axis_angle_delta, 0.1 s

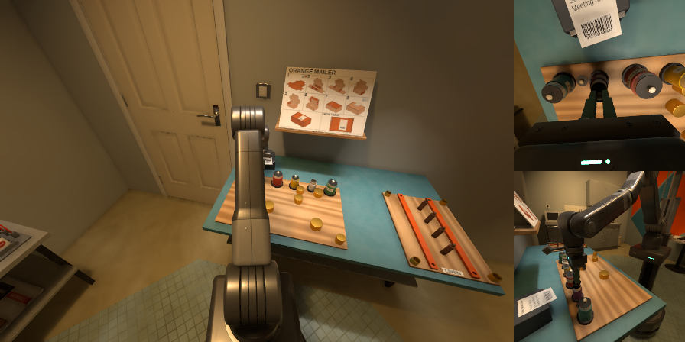R 737 -62 868, 0 0 -100, -28 -96 0, 10. Base. Camera -82 -4 1540, 76 -3 -65, -4 -100 0

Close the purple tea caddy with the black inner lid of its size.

position: 0.1 0.0 -0.7; gripper: 0.0
base: 0.0 0.0 0.0
